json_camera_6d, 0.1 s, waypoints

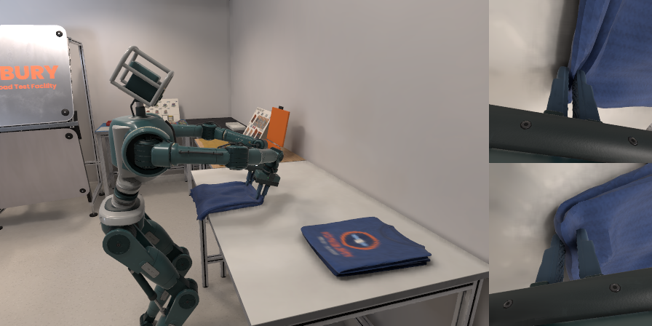R 71 156 1433, -31 91 27, -92 -21 -35, 16. L 23 105 1607, -28 94 20, -92 -20 -34, 7. Base. Camera 581, -1 -96 -28
{"right": {"position": [0.071, 0.156, 1.433], "rotation": [0.262, 0.350, -0.899, -0.915, -0.206, -0.346], "gripper": 0.016}, "left": {"position": [0.023, 0.105, 1.607], "rotation": [0.279, 0.274, -0.920, -0.919, -0.201, -0.338], "gripper": 0.007}, "base": [0.000, 0.000, 0.000]}

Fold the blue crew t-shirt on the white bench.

{"right": {"position": [0.069, 0.154, 1.441], "rotation": [0.260, 0.379, -0.888, -0.911, -0.208, -0.356], "gripper": 0.016}, "left": {"position": [0.023, 0.106, 1.607], "rotation": [0.278, 0.274, -0.921, -0.920, -0.200, -0.337], "gripper": 0.006}, "base": [0.000, 0.000, 0.000]}
